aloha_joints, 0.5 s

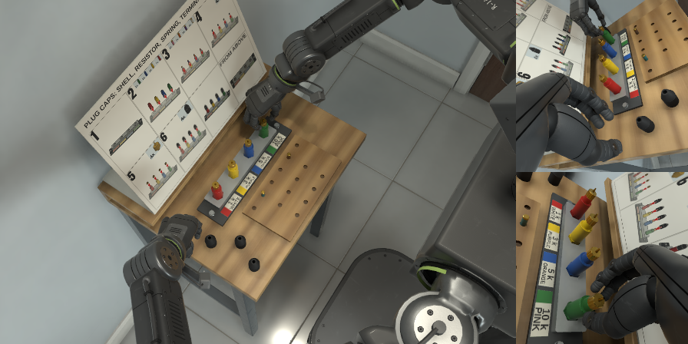R joints 82 37 -115 90 86 -25 -6, 530 -92 81, 0 -3 -100, 50 87 -3, 21, tips 13 23 105, 20 56 105, 5 56 105, -8 34 55, -18 32 49. L joints 85 65 -107 102 110 -38 -45, 481 231 143, 0 0 -100, -38 93 0, 21, tips 13 -23 105, 20 -57 106, 5 -56 106, -8 -34 55, -18 -32 50. Torso joints 792. Base. Camera 187 399 1189, 24 -32 -92, -83 -56 -2
[1.475, 1.126, -1.870, 1.786, 1.917, -0.670, -0.788, 0.26, 0.013, -0.023, 0.105, 0.020, -0.057, 0.106, 0.005, -0.056, 0.106, -0.008, -0.034, 0.055, -0.018, -0.032, 0.050, 1.438, 0.644, -2.002, 1.577, 1.505, -0.442, -0.108, 0.26, 0.013, 0.023, 0.105, 0.020, 0.056, 0.105, 0.005, 0.056, 0.105, -0.008, 0.034, 0.055, -0.018, 0.032, 0.049, 0.792, 0.000, 0.000, 0.000]

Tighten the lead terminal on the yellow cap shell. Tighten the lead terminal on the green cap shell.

[1.476, 1.128, -1.870, 1.787, 1.918, -0.670, -0.789, 0.27, 0.014, -0.023, 0.105, 0.020, -0.057, 0.106, 0.005, -0.056, 0.106, -0.008, -0.034, 0.055, -0.017, -0.032, 0.050, 1.301, 0.629, -1.775, 1.417, 1.909, -0.680, -0.870, 0.25, 0.012, 0.023, 0.105, 0.020, 0.057, 0.105, 0.005, 0.056, 0.105, -0.008, 0.033, 0.055, -0.018, 0.032, 0.050, 0.792, 0.000, 0.000, 0.000]
